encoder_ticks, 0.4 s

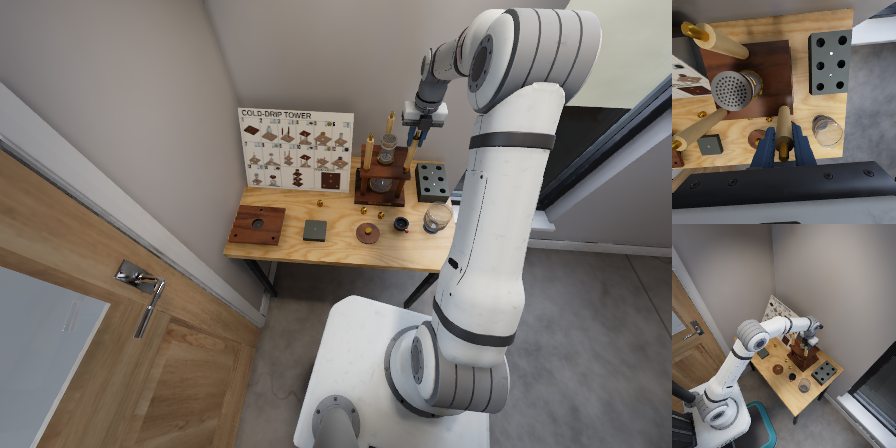R joints -10 38 85 0 57 -1, 658 107 297, 0 0 -100, 20 -98 0, 21. Torso joints 548. Camera -11 169 844, 50 14 -85, 27 -96 0
1932,2482,3013,2046,2698,2036,21,548

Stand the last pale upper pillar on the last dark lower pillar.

1932,2490,3018,2046,2686,2036,16,548
